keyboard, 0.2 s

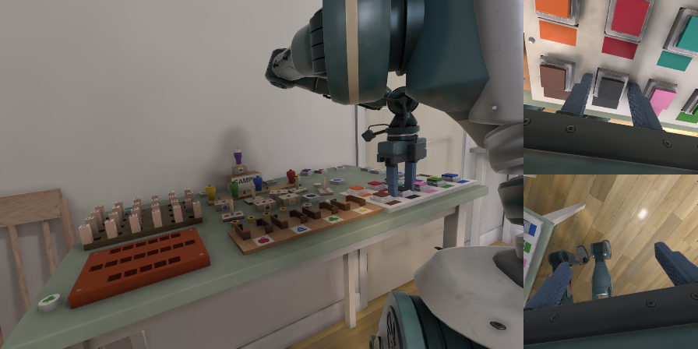R 717 -24 521, 0 100 0, 93 0 -36, 110. L 325 187 580, 0 100 0, 91 0 41, 48. Base. Camera 211, -2 20 98, 100 10 0

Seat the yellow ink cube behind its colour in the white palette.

L> a1 r9 s1
